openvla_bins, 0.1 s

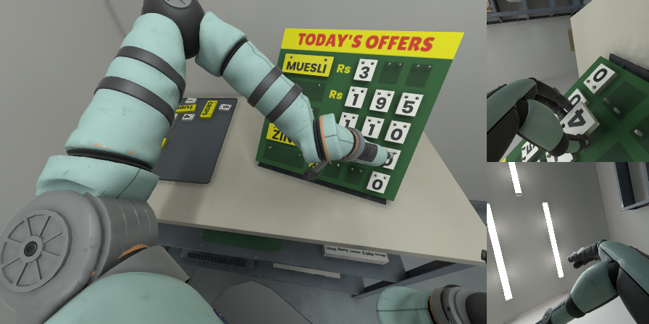R 238 84 117, -34 -85 -39, 68 6 -73, 81, tips 13 -10 103, 18 89 104, 3 90 105. L 287 -20 450, 41 -12 90, -89 -29 37, 33, tips 13 -16 104, 17 -61 105, 3 -61 105. Base. Head 39 42. Camera 482, -10 -65 -75

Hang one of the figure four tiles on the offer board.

128 128 128 128 128 128 255 128 128 128 128 128 128 128 128 128 128 128 128 128 128 128 57 128 128 128 128 128 128 128 128 128 128 128 128 128 128
